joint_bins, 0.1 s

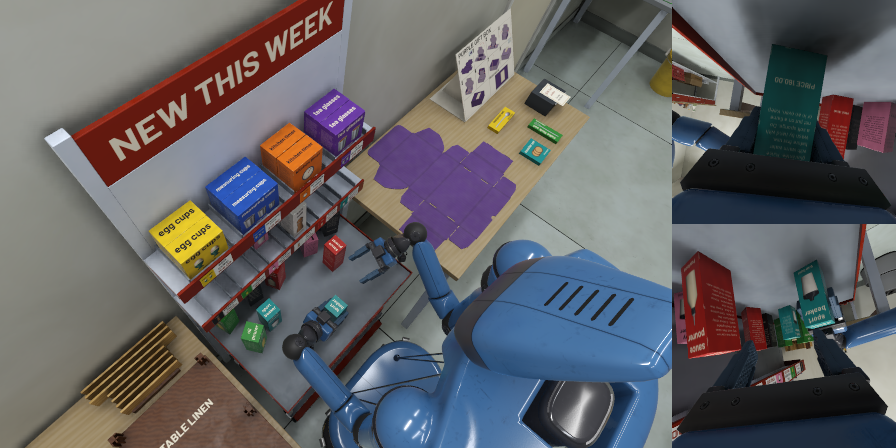R joints 19 -5 126 59 -102 -59, 437 -138 847, 35 77 -54, -90 43 3, 79. L joints -4 -4 104 64 -90 -79, 412 -9 758, 0 -90 -44, 100 0 0, 60. Torso joints 538. Base. Camera 191 387 2160, 28 -40 -87, -74 -67 7

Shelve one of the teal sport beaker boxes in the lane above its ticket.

120 131 113 135 124 111 213 128 128 128 128 128 128 198 128 128 128 128
